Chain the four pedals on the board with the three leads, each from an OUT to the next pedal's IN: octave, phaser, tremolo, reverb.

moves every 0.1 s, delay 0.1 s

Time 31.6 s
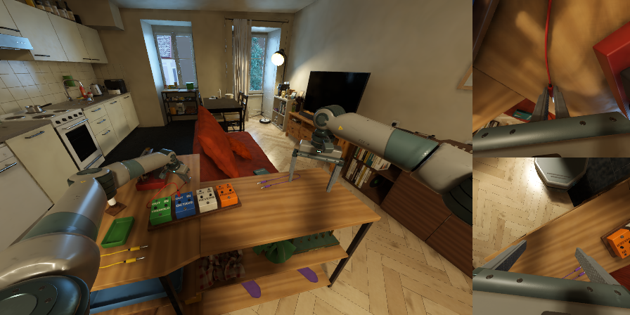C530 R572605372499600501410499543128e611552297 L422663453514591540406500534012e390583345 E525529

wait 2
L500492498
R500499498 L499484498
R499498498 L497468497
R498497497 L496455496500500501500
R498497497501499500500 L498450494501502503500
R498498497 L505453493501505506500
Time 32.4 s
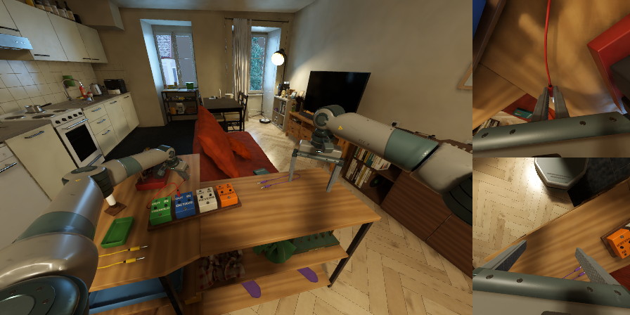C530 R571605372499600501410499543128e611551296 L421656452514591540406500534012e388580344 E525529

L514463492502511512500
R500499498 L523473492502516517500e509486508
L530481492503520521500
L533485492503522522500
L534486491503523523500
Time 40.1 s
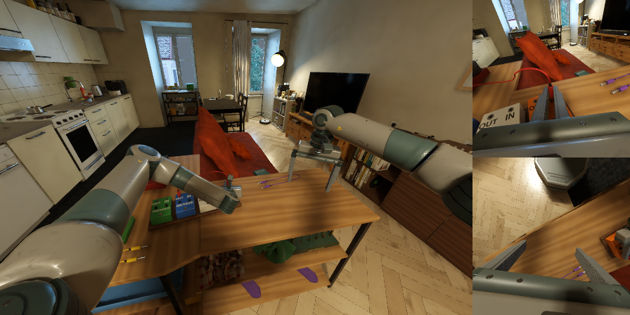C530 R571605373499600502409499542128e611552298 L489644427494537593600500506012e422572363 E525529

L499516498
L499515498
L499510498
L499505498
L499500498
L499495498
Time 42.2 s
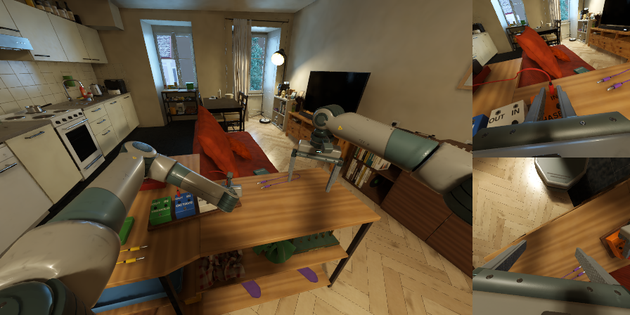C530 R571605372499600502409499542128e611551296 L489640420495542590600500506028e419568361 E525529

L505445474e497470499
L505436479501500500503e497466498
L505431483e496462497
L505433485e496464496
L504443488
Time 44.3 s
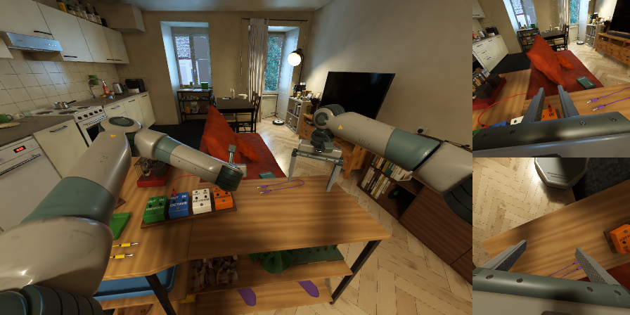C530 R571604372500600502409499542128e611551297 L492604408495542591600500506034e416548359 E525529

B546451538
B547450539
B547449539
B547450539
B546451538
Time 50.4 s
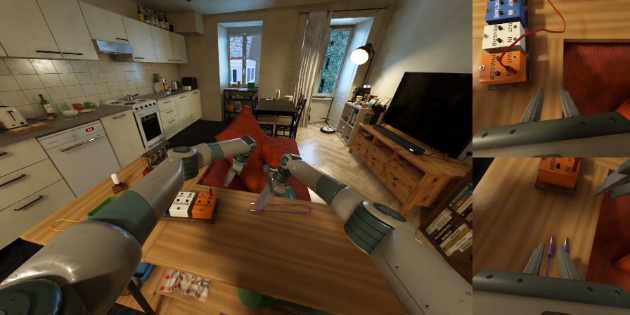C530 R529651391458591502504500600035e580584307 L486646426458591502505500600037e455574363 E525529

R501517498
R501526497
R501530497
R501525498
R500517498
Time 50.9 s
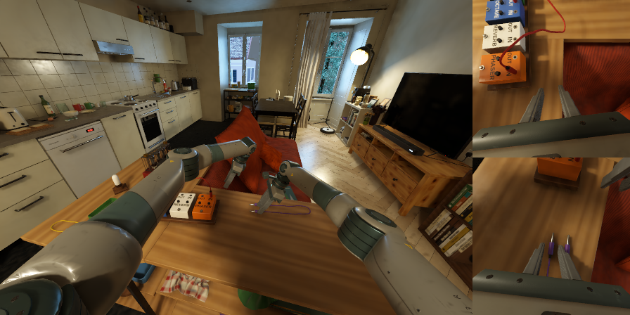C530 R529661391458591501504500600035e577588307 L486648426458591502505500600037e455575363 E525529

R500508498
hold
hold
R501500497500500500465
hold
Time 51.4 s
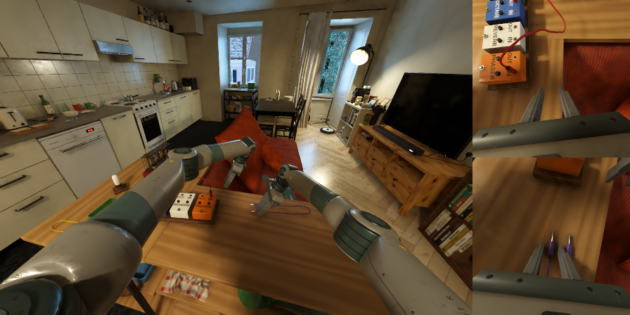C530 R529664391458591502504500600035e575590307 L486648426458591502505500600037e455575364 E525529

hold
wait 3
R500495497 L503498497
R501489496 L508499495
R503481492 L516499490500499500500
R507475485 L525500485
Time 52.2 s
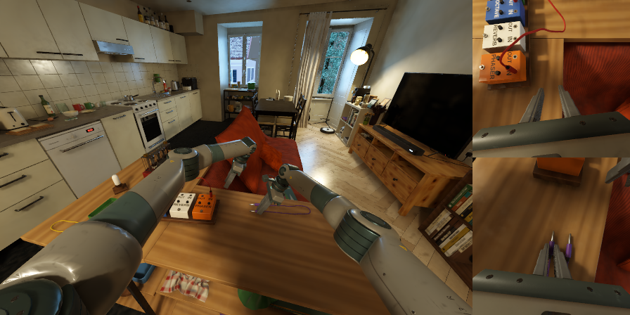C531 R529663391458591501504500600012e577589307 L487648425458591502505500600037e456575363 E525529

R514478471 L535500480
R520483458 L543501476
R525489447 L549501473
R527492442 L552502471
R525495445 L554503470
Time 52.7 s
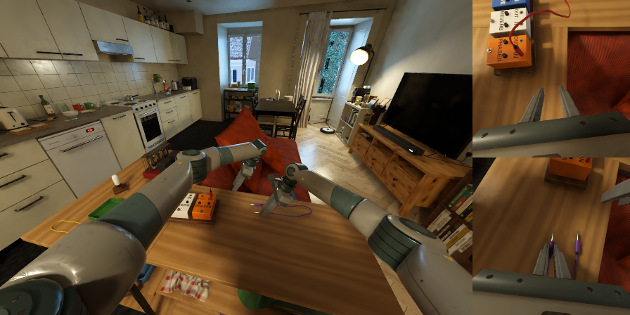C530 R534656380458591502504499600012e596590300 L500649419458591502504500600037e464576362 E525529

R521497453 L554504469e547504489
R514498468 L554506469
R508498481 L551507471
L543506475
R501499496 L532505481500500500500
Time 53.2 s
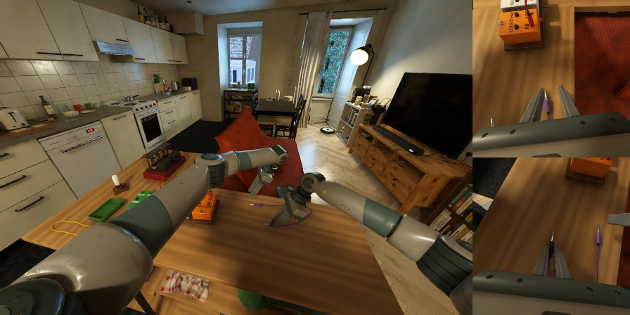C530 R542655364457590502504500600012e614592290 L523652406458591502504500600037e482579357 E525529

L519502488
hold
hold
L500499498
hold
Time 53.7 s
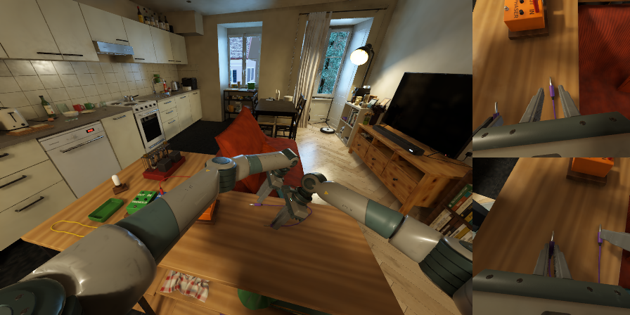C530 R542655364458591501504500600012e614592289 L530653403458591502504500600037e487579355 E525529

hold
hold
hold
L498499499
R499499500
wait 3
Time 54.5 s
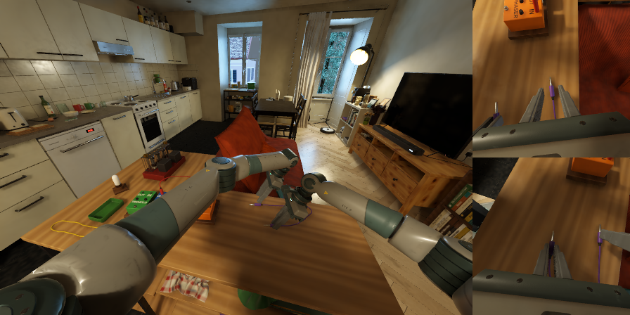C530 R542655364457591501504500600012e614592290 L529653403458591502504500600037e487580356 E525529

L499508498
L499517498
L499526498
L499529498
L499525498
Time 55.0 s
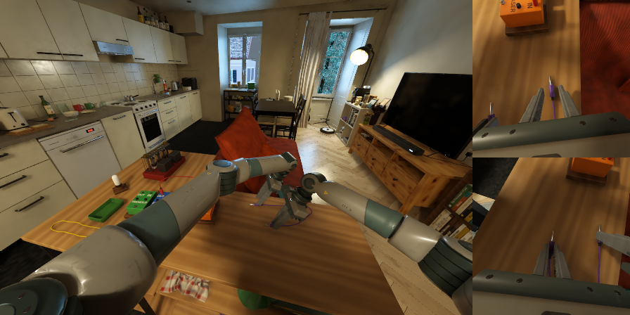C530 R542655364458591501504500600012e614592290 L529660403458591501504500600037e488583354 E525529

L499518498
hold
hold
hold
hold
L499500499500500500462
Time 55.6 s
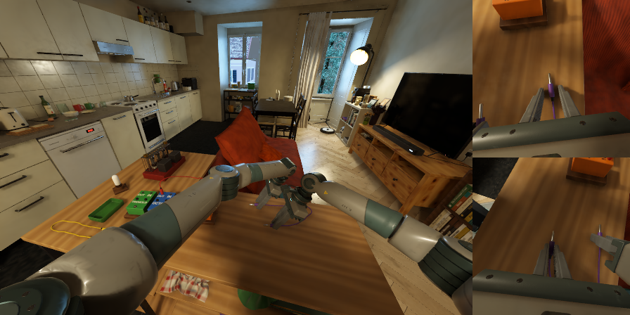C530 R542655364458591502504500600012e614592290 L529664403458591502504500600037e489586353 E525529

hold
hold
hold
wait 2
R498496500 L497494500
R497493502 L496486502
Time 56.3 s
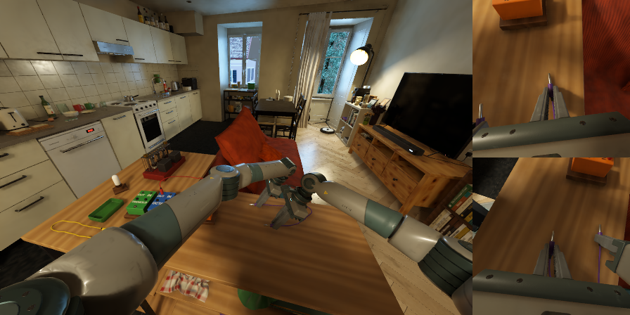C530 R542655364458591501504500600012e614592290 L529664403458591502504500600012e489586353 E525529

R493488506 L493471506
R491484509501500499500 L491458508
R491480511502499497500 L489452511502499497500e484473512
R493479512504497493500 L488452513503497493500e474471515
R498478512506494487500 L488460514505494487500
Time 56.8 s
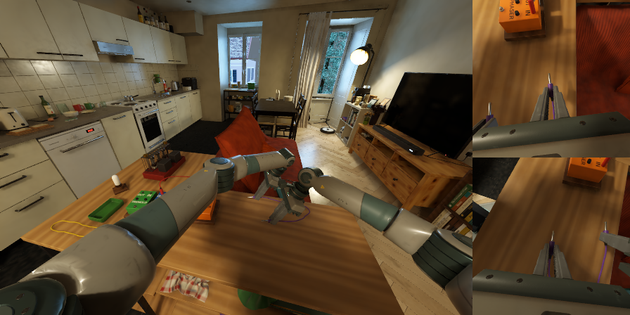C530 R539650367459591502503499600012e611590292 L526652406459591503504499600012e485580356 E525529

R501477512509491480500 L488468516507491481500
R505476512510489475500 L488473516509489476500
R507475512512488473500 L489476517511488473500
R509474512512488472500 L489476517511488471500
R510474512512487472500 L490476518511488471500
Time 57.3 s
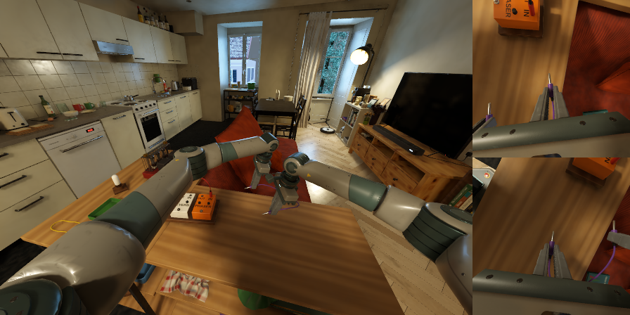C530 R541641372485598510488488599012e606577299 L522640413485598510489488599012e462573363 E525529

R511473512512487471500 L490475517511487471500
R512472511512487471500 L489474516511487471500
R515471510512487471500 L489473514512487471500
R518470508512487471500 L488472510512488471500
R520469506512488472500 L488470507512488471500
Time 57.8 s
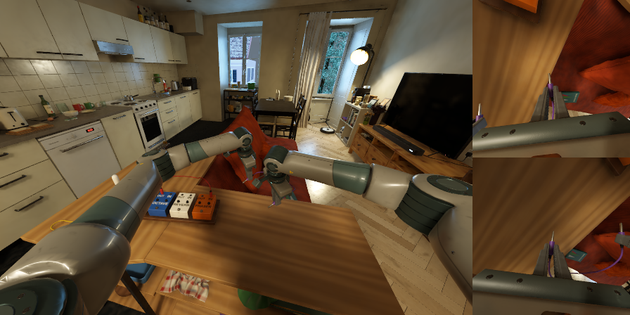C530 R545631377521594527465482592012e597561304 L518631420521594526466482592012e433576362 E525529

R521468506512488472500 L488469505511488472500
R521468505512488472500 L487468504511488472500
R521467505512487472500 L487468504511488472500e446512477
R521467505512487472500 L486467504512488472500
R521466505512487472500 L486467504512488472500
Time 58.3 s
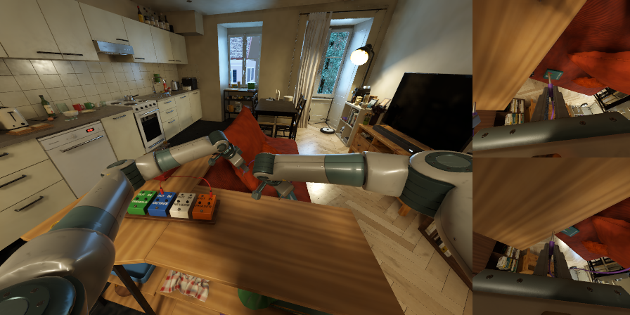C530 R555618380549572549441486579012e592547305 L513618423550573547443487581012e404582353 E525529

R519467505512488472500 L486467503512489472500
R517468504511489474500 L486468503511490473500
R514473503509491478500 L488473502509492478500
R511480502507493484500 L491480501507494483500
R507487501504496490500 L495487500504496490500
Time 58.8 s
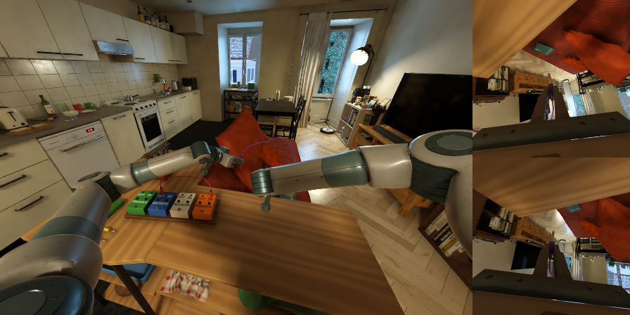C530 R561607382560547565428497569012e589539305 L508607425562548562430498572012e392587346 E525529

hold
hold
hold
hold
hold
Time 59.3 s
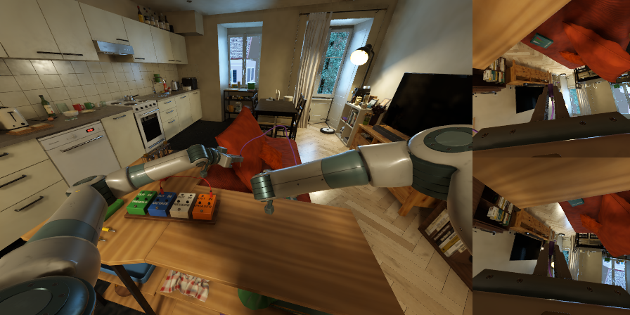C530 R562605383561542567426500567012e588537304 L507605425563542565428500570012e389589343 E525529

L501499498
hold
R501499498
R502499498
hold
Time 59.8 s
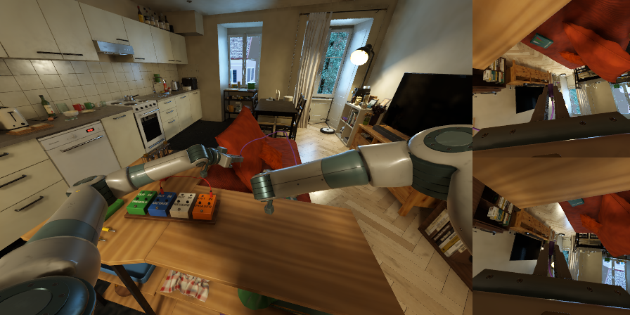C530 R562605383561542567426500567012e588537304 L507605425563543565428500570012e389589343 E525529

hold
hold
hold
hold
hold
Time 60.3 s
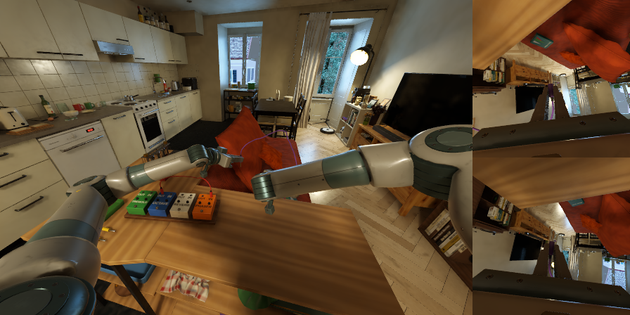C530 R562605383561542567426500567012e589537304 L507605425563543565428500570012e389589343 E525529

hold
B500500501
B500500507
B499501520
B497502534
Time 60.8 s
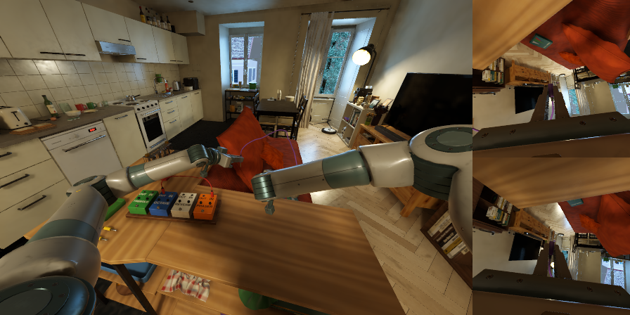C530 R562605383561542567426500567012e588537304 L507606425563543565428500570012e389589343 E525529

B496504547
B496504558
B496504566
B495504571
B495505574
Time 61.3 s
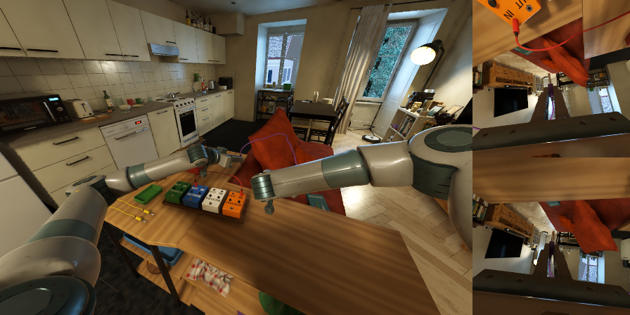C530 R562605383561542567426500567012e591537302 L507606425563543565428500570012e393589346 E525529

L501498498501500500500 B495505573
B495504570
B496504563
B497503553
B497503541
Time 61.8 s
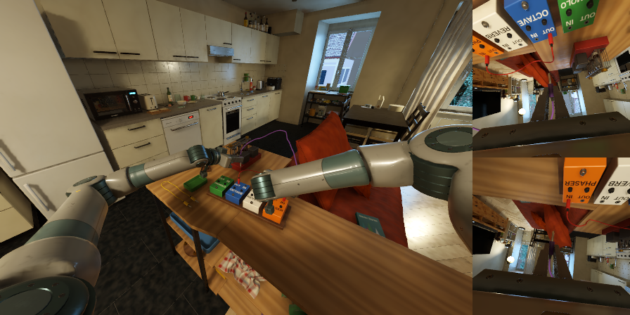C530 R562605383562542567426501567012e589537304 L507605425564542565429500570012e390589343 E525529

B498502529
R501499498 B499501515
hold
hold
hold
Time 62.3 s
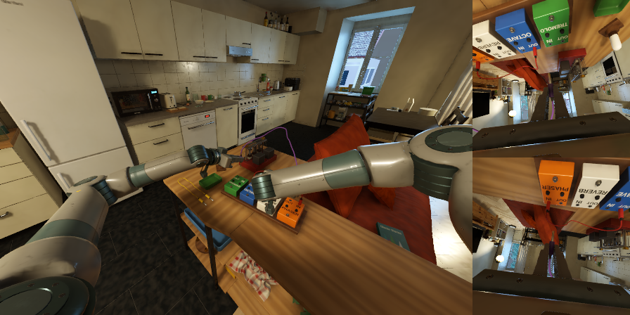C530 R562605383561542567426500567012e589537304 L507605425563542565428500570012e390590343 E525529

hold
hold
hold
hold
hold
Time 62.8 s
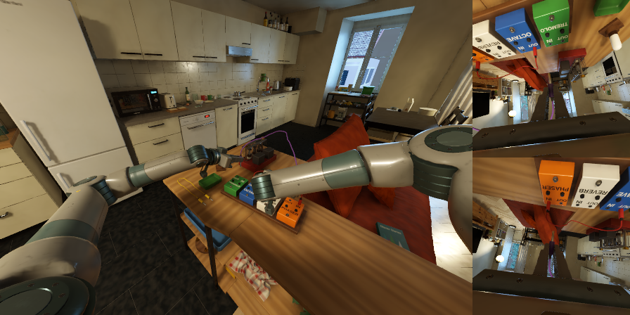C530 R562605383561542567426500567012e589537304 L507605425563542565428500570012e389589343 E525529

hold
R503504506 L502503505
R505510513500499500500 L504509511500499500500
R508523521500498501500 L507522519
R509534525 L509533521500498500500
R509545521 L508544518
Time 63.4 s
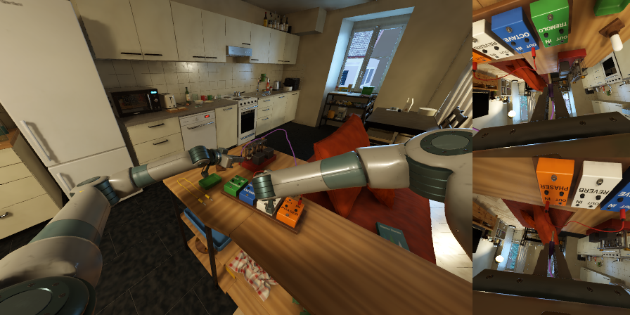C530 R563608386561542567426500567012e588540305 L508608429563542565428500569012e392591344 E525529

R506548514 L506548512
R504543506 L503543505
R502533502 L502532502
R502520499 L501519499
L501509499
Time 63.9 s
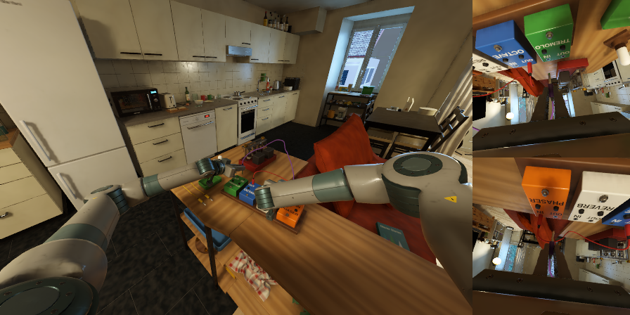C530 R566626392560542568425500566012e587553307 L510626434562542566427500569012e396601343 E525529

hold
hold
hold
hold
hold
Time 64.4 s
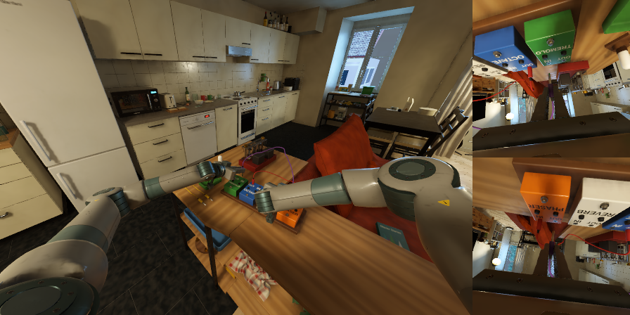C530 R566628392560542568425500566012e587554308 L510628434562542566427500568012e397601343 E525529

hold
L501498499
hold
hold
L501498498
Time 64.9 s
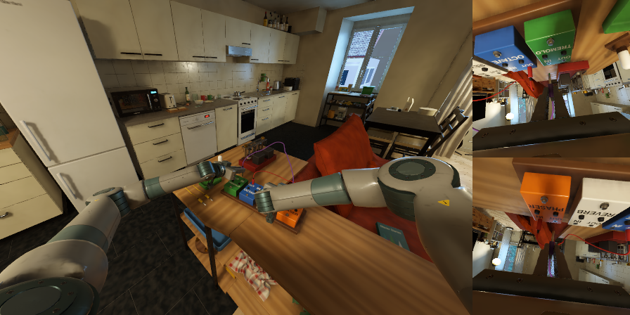C530 R566628392560542568425500566012e587554308 L510628434562542566427500568012e397601343 E525529

hold
hold
hold
hold
hold
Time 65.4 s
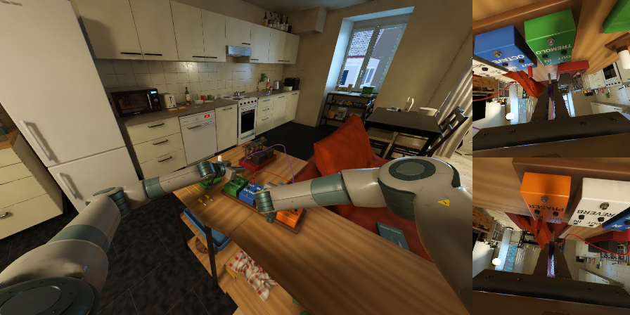C530 R566628392560542568425500566012e587554308 L510628434562542566427500568012e397601343 E525529

R502502502 L503502501
R505506504 L505506504
R507511508 L507511507
R508514509 L508514509
R507516507 L506516507
R504516504500499500500 L503516504
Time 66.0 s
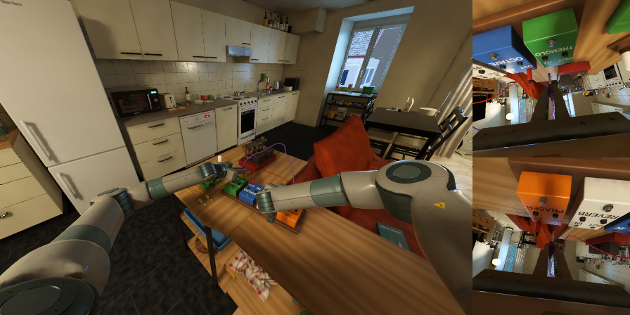C530 R567631395560542568425500566012e586556308 L512631436562542566427500569012e399603344 E525529

R502515501 L502515501
R501513499 L501513499
R501510499 L500510499
R500508499 L500507499
hold
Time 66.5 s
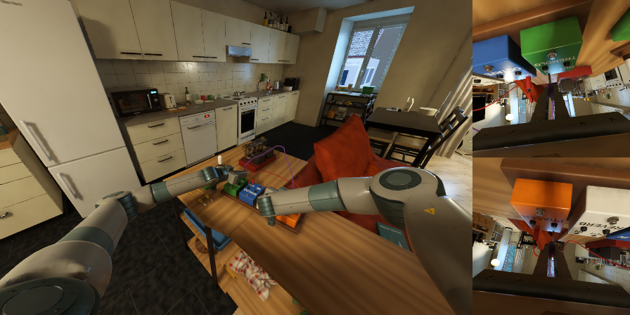C530 R568637396559542568424500566012e586561308 L513637438562542566427500568012e401606344 E525529

R500502498
hold
hold
hold
hold
hold
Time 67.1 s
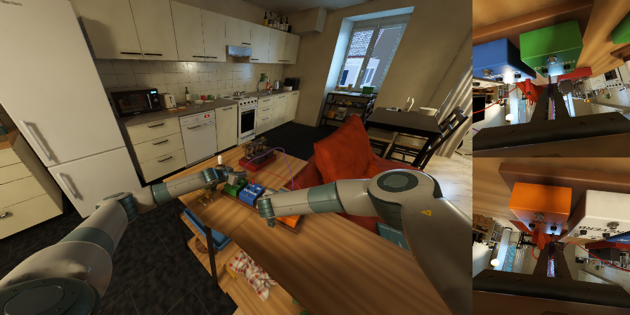C530 R568639396559542569424500565012e585562308 L513638438562542566427500568012e402607343 E525529

hold
hold
hold
hold
hold
R500501498 L501501498
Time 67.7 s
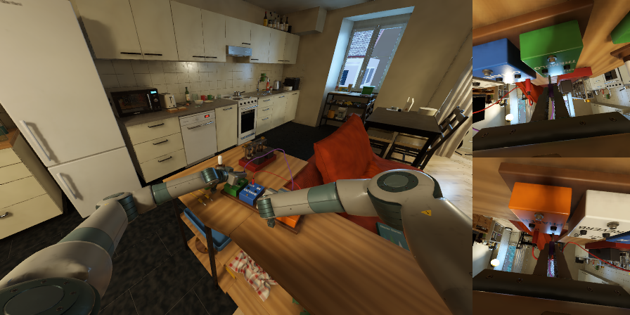C530 R568639396559542569424500565012e585562308 L513638438562542566427500568012e402607343 E525529

R500504498 L501504498
R500509498 L501509498
R500512498 L501512498
R500515498 L501515498
R500519498 L501517498
